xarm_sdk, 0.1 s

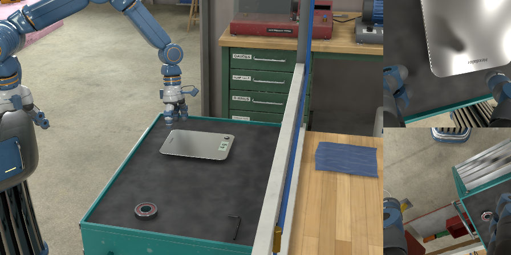R 439 -28 263, 0 0 -100, 0 100 0, 115, tips 0 -72 116, 15 70 117, -15 70 117. L 389 548 64, 22 -17 -96, 46 -85 26, 95, tips 0 59 116, 15 -58 118, -15 -58 118. Camera 1549 -513 833, -64 62 -46, 71 70 -3
right.set_servo_cartesian([439.2, -27.6, 262.7, 180.0, 0.0, -180.0])
right.set_gripper_position(850)
right.move_thumb(0.0, -71.6, 115.8)
right.move_index(15.3, 70.4, 117.4)
right.move_middle(-15.3, 70.4, 117.4)
left.set_servo_cartesian([388.9, 548.2, 64.5, 165.0, -6.1, 30.1])
left.set_gripper_position(705)
left.move_thumb(0.0, 59.5, 116.1)
left.move_index(15.2, -58.2, 117.5)
left.move_middle(-15.2, -58.2, 117.5)

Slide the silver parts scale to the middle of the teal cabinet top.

right.set_servo_cartesian([439.6, -27.5, 262.6, 180.0, 0.0, -180.0])
left.set_servo_cartesian([418.6, 558.5, 64.1, 165.1, -6.1, 30.1])
left.set_gripper_position(707)
left.move_thumb(0.0, 59.8, 116.0)
left.move_index(15.2, -58.6, 117.4)
left.move_middle(-15.2, -58.6, 117.4)
